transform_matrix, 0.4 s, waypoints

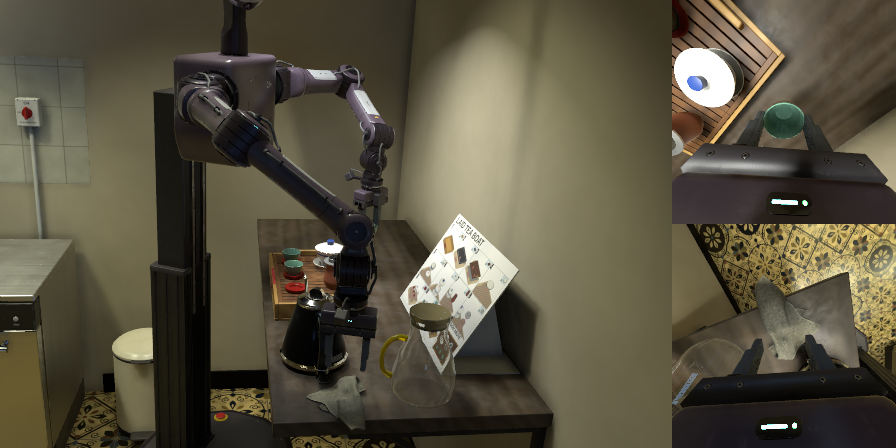R 529 -443 957, -1 0 -100, -99 -17 1, 60. L 383 280 1013, 1 0 -100, 46 89 1, 54. Base. Camera 828 -1589 1640, -27 91 -31, 95 30 6
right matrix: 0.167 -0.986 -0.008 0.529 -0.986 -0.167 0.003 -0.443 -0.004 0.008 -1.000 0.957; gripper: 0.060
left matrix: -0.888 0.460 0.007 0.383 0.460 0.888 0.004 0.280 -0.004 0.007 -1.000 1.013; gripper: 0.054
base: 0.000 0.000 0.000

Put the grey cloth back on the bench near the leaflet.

right matrix: 0.170 -0.985 -0.004 0.530 -0.985 -0.170 -0.002 -0.442 0.002 0.004 -1.000 0.956
left matrix: -0.813 0.583 0.006 0.314 0.583 0.813 0.004 0.141 -0.002 0.007 -1.000 1.029; gripper: 0.044
